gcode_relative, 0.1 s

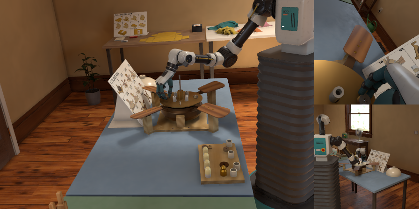R 532 -413 891, 1 6 -100, 100 -9 0, 15, tips 13 30 124, 25 59 125, 6 63 125, -10 42 56, -22 42 51. Base. Camera 1526 898 1524, -53 -76 -38, -79 61 -9

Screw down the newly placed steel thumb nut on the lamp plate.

G91 G1 X0.0 Y0.0 Z0.0 A0.0 B-0.1 C-5.2 S0.9
